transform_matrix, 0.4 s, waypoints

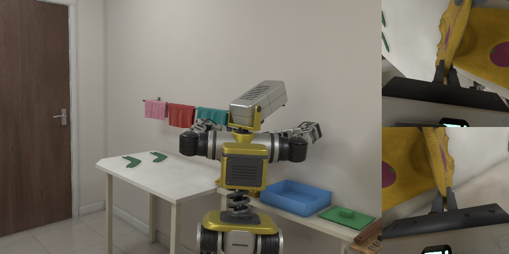R 604 -83 134, 40 39 -83, 53 64 56, 9. L 513 -4 136, 40 39 -83, -53 -64 -55, 8. Base. Camera -1374 110 649, 98 8 -16, 8 -100 4
right matrix: -0.746 0.528 0.405 0.604 0.663 0.642 0.385 -0.083 -0.056 0.556 -0.829 0.134; gripper: 0.009
left matrix: 0.747 -0.532 0.399 0.513 -0.663 -0.640 0.388 -0.004 0.049 -0.555 -0.831 0.136; gripper: 0.008
base: 0.000 0.000 0.000

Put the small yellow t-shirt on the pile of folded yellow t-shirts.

right matrix: -0.747 0.558 0.361 0.526 0.661 0.679 0.319 -0.167 -0.067 0.477 -0.876 0.128; gripper: 0.007
left matrix: 0.746 -0.561 0.359 0.436 -0.663 -0.679 0.315 -0.088 0.067 -0.473 -0.878 0.129; gripper: 0.006
